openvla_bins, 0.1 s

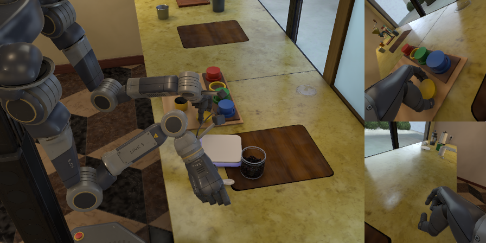R 113 195 998, 44 62 65, 24 62 -75, 12, tips 17 28 106, 18 66 108, 6 43 75, -10 40 66, -21 39 59. L 80 -23 1386, 5 77 63, -32 61 -72, 52, tips 15 -13 124, 24 -80 125, 6 -81 125, -10 -40 63, -21 -39 57. Base. Camera 887, -5 -77 -63

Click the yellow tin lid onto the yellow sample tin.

128 128 128 128 128 128 32 128 128 128 128 128 128 128 128 128 128 128 128 128 128 128 127 125 126 128 128 128 97 128 128 128 128 128 128 128 128 128 128 128 127 128 128 128 128 128 128
